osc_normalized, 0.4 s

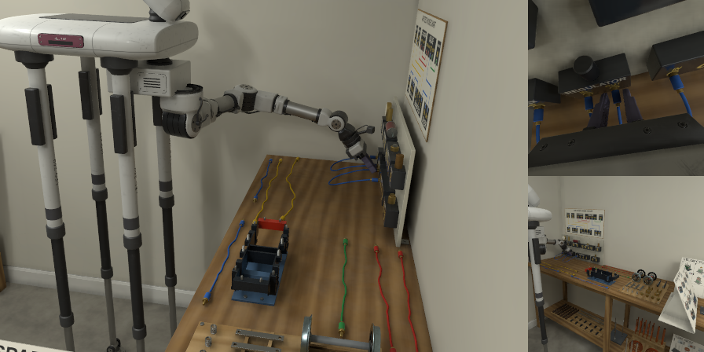R 875 319 68, 65 -2 -76, -3 -100 -1, 25. Base. Camera 740 -1475 717, -14 92 -37, 98 17 4

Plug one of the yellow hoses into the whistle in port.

[-0.066, 0.001, 0.083, 0.000, 0.000, 0.007, 0.54, 0.000, 0.000, 0.000]
